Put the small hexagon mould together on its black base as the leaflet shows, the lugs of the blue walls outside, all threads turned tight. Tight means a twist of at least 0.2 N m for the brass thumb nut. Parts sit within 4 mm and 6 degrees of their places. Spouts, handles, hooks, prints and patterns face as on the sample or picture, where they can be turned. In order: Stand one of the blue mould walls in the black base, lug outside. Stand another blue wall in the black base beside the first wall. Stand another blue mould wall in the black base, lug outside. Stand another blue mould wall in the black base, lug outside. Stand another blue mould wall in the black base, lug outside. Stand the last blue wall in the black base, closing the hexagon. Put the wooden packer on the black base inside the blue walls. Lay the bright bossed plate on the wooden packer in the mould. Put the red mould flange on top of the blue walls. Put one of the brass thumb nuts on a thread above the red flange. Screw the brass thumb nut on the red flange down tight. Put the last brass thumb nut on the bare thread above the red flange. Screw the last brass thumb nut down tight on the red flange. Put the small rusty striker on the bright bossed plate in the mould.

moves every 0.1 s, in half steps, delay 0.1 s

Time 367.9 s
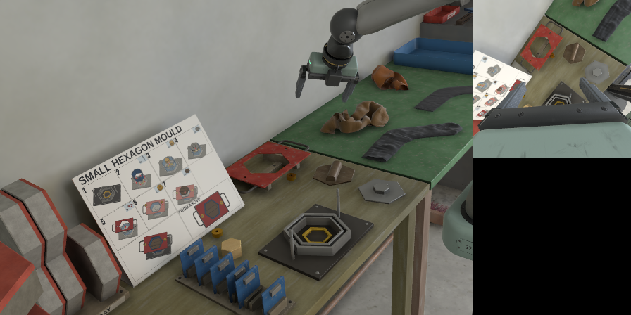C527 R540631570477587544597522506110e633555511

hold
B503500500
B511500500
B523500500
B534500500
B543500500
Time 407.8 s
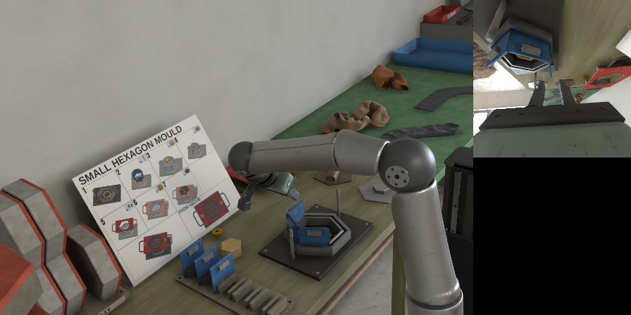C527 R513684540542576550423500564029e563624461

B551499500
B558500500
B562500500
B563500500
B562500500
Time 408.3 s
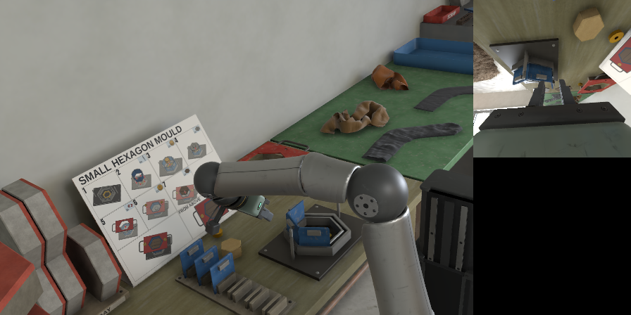C527 R495684519542576550423500564029e544624440

B559500500
B554500500
B547500500
B538500500
B527500500
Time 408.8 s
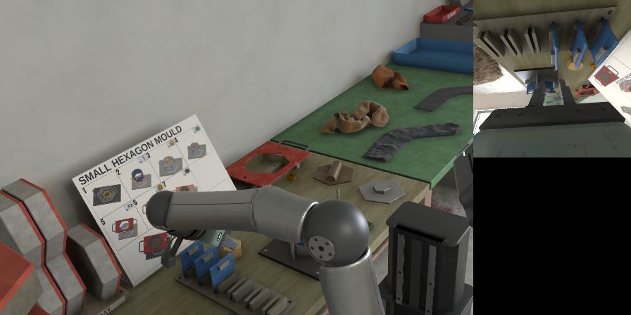C527 R474684495542576550423500564029e524624416

B514500500
hold
hold
hold
hold
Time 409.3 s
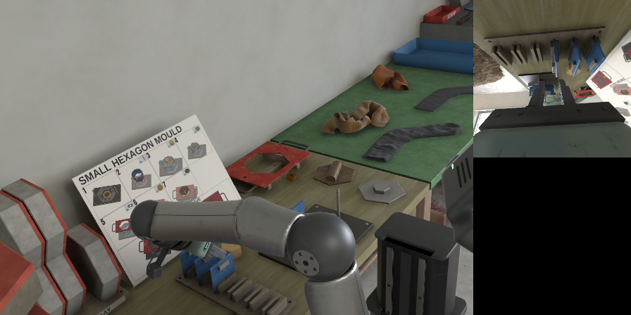C527 R469684489542576550423500564029e519624410

hold
R490494495501500499500
R482492492503500497500
R482510495504502496500
R489528499504502496500
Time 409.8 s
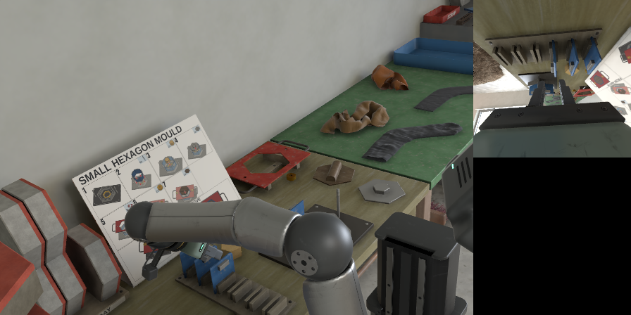C527 R467683488543575551423500564029e518625411

R496532504
R503524506
R503514503
R501506501
hold
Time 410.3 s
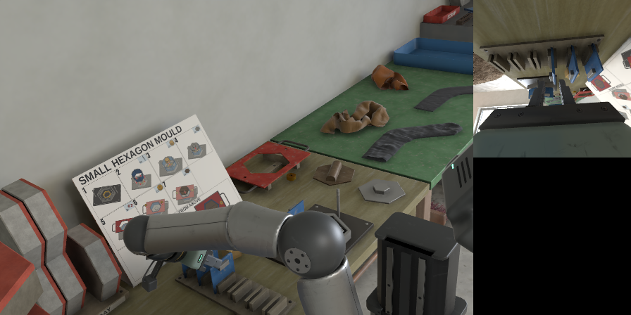C527 R466690489544573552424500565029e516626413

hold
hold
R507512507
R513522515
R516528521
R516528521
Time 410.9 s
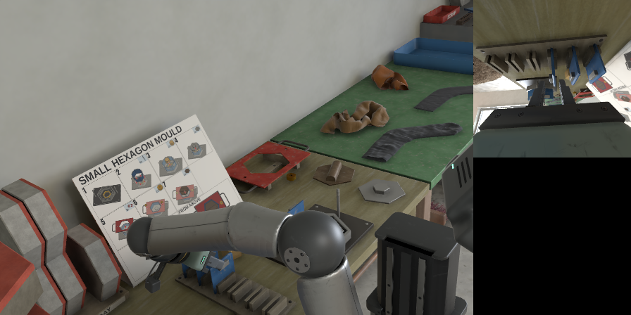C527 R468692490544573552424500565029e516626413

R516528518
R513522515
hold
R503504503
R500500500
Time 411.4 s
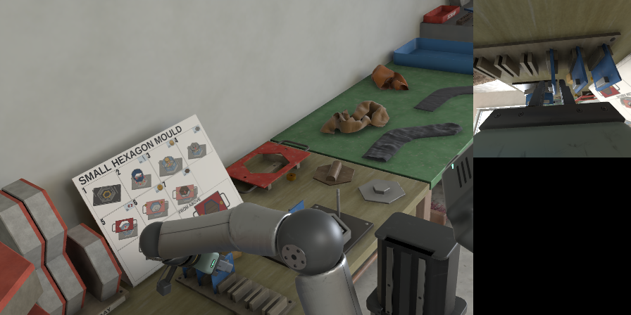C527 R471698495544573552424500565029e516626415

R500500500500500500471
hold
hold
hold
R500488500
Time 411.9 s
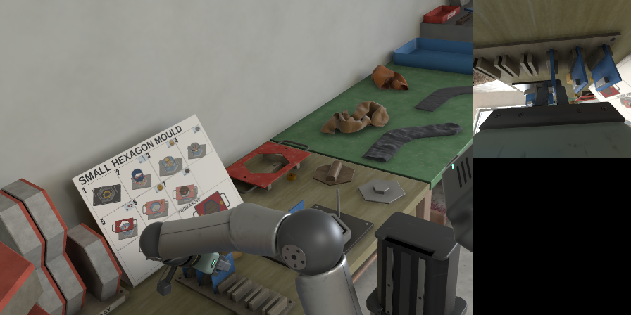C527 R471698495544573552424500565013e516626415

R500468500
R503444500
R508420503
R525414507
R550422514
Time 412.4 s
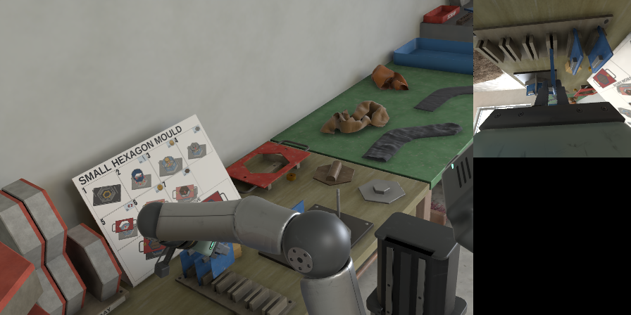C527 R473684495544574552424500565014e518625412

R572440521501502499500
R585458523
R592476525
R596486527
R596492527
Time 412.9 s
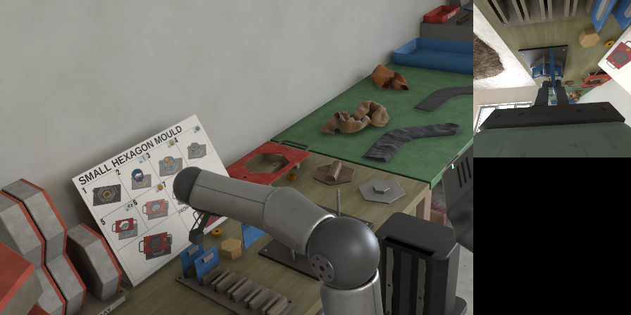C527 R495672502544573552424500565014e526623403

R596494527
R596498527
R596500527
R596500527
R595504528
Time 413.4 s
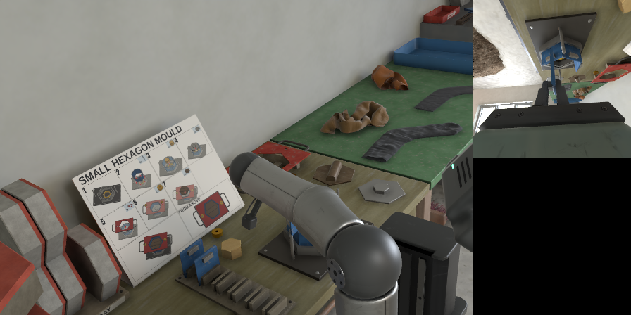C527 R521672509544573552424500565014e532622397

R592514531
R586526533
R570544534
R544564531
R520566525
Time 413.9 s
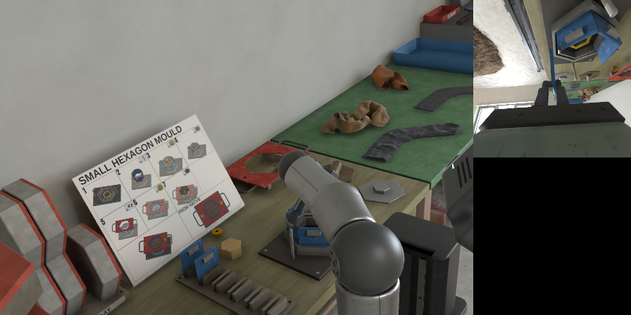C527 R544680518545573552424500565014e533622399

R501550516
R494530508500498500500
R494514503
hold
hold
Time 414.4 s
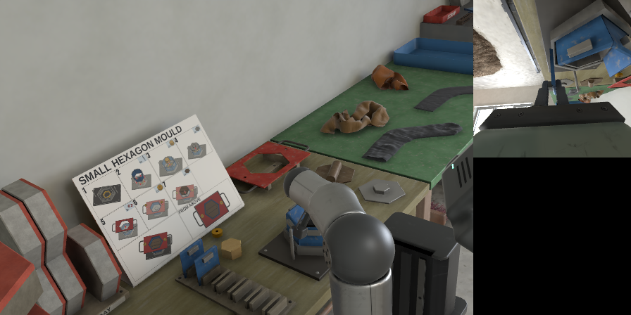C527 R545690521544573552424500565014e532623405

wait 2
R493500504
R485502508501502499500
R485504508
R491504505
R497508503
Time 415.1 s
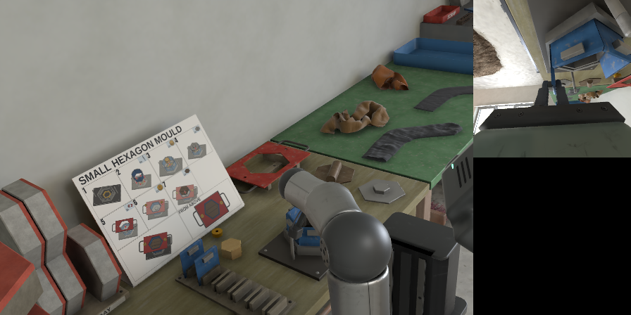C527 R542690523545573552424500565014e531623406

R500512500
R501516499
R499520499
R497522500
R499518501
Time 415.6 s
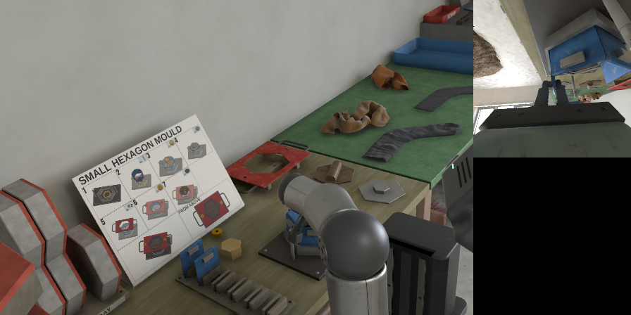C527 R542694523545573552424500566014e530623408

R500514500
R499508499
R497504500
R499500501
hold
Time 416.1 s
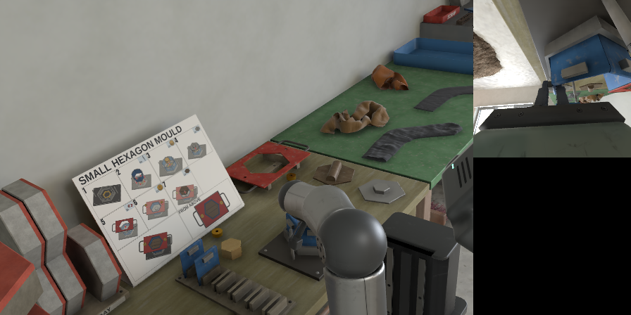C527 R542698523545573552424500566013e530623409

hold
R500500500500500500515
hold
R500502500
hold
R497490497
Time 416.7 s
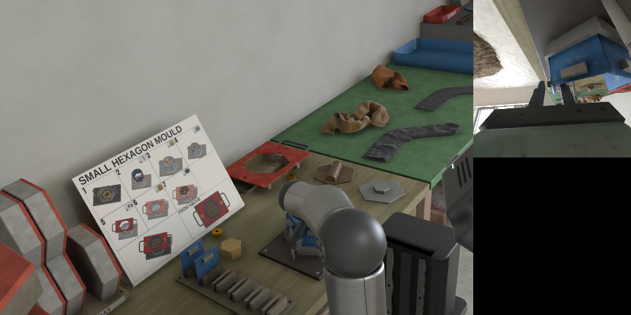C527 R542698523545573552424501566028e530623409

R492470491
R476452482
R453444475
R431450471
R414466470
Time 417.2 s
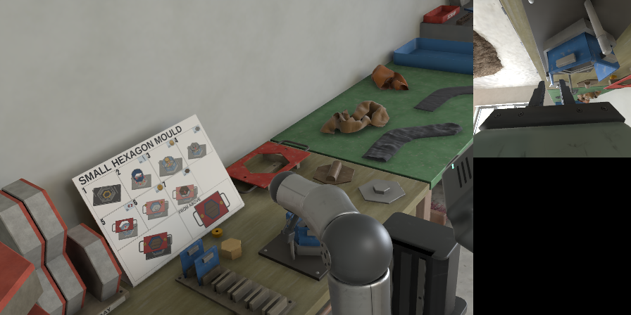C527 R536689519545573552424500565028e531623404

R405480469
R401490470
R400494472
R401498473
R401498473
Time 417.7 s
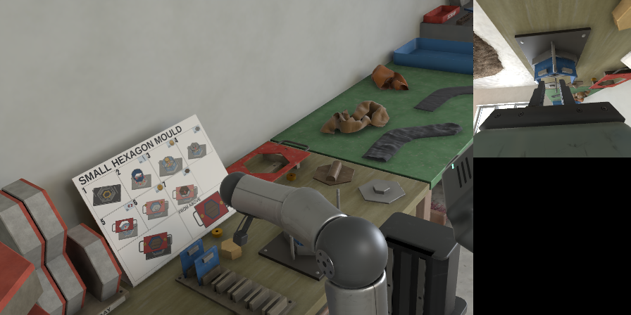C527 R510683511545573552424501566028e528623404

R400500472
R400500472
R401498473503498500500
R401500473
R401502473500500500500e457514536
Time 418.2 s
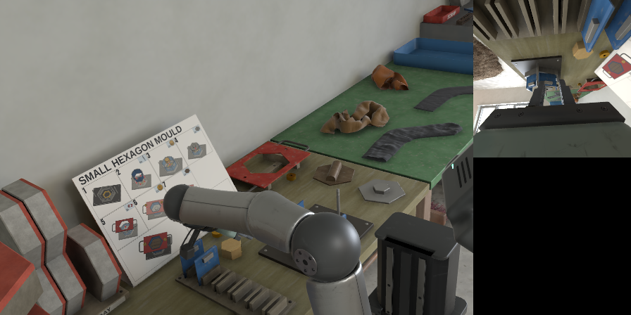C527 R483683503545572553424500565028e520624409

R402510475
R410516481
R429522486
R462530496
R489526502
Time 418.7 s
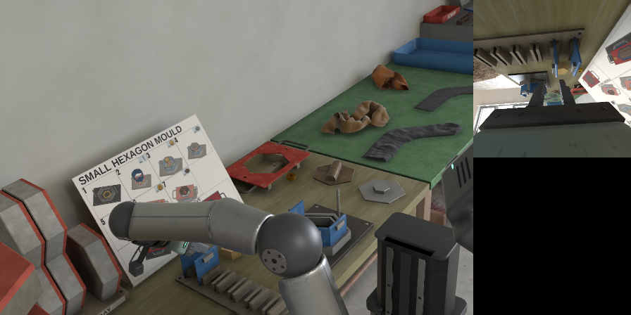C527 R458686497545572552424500565028e507629418

R498514504
hold
hold
R501502499
hold
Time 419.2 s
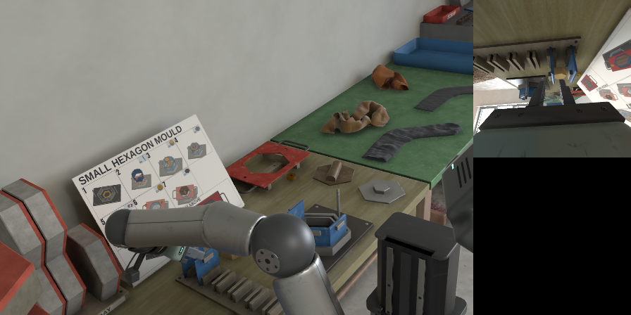C527 R456689497545572553424500565028e505630419

R500500500
hold
hold
R507510507
R515522516
R519528521
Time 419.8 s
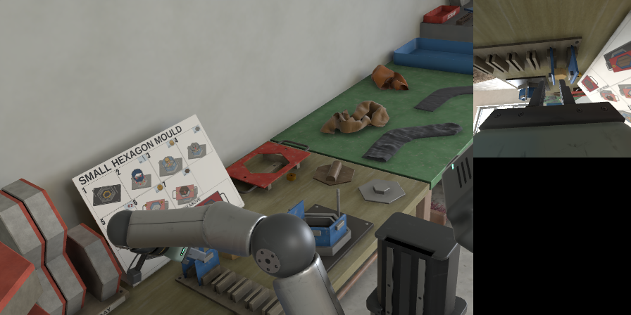C527 R457691498545572553424500565028e505630419

R519528521
R517526519
R513522515
R508512506
R503504503
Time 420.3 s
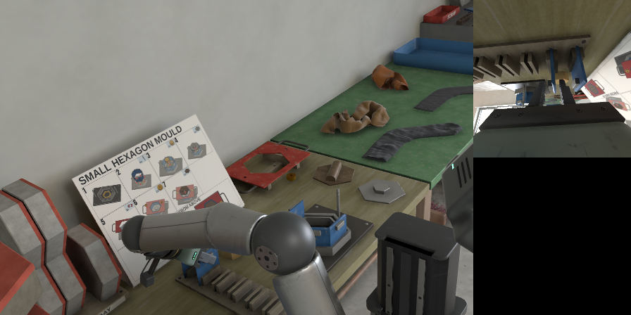C527 R462698503545572552424500565028e506630421

hold
R500500500500500500472
hold
hold
hold
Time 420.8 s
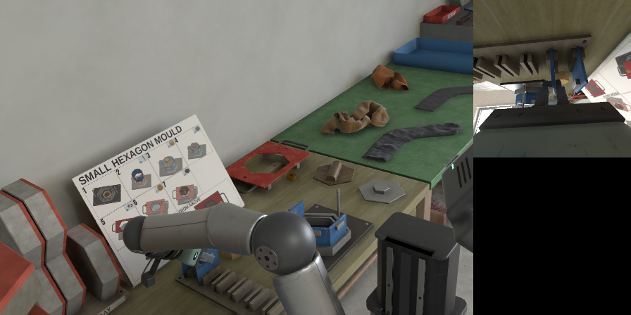C527 R462698503545572553424500565014e506630421

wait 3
Re493500490
R500490500
R500470500
R508446503
R521428508500498500500
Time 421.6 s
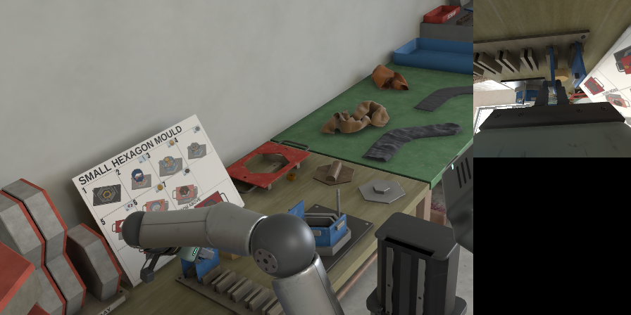C527 R462694503545572552424500565014e505630419

R542426516501492499500
R564442529503480500500
R579458537500472500500
R586468539500470500500
R586474539500470500500
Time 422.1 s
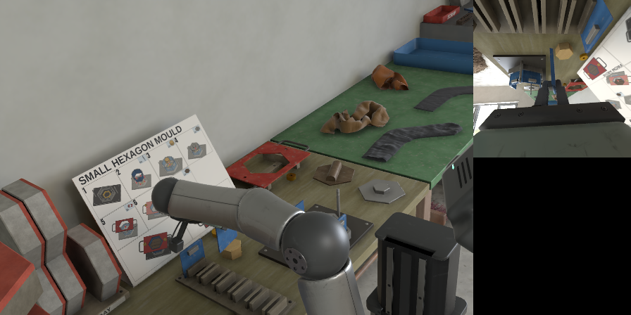C527 R478678510536572559414500552014e517625412

R587478537500470500500
R587480537500470500500
R587480537500470500500
R588480539501470499500
R587482537501470499500
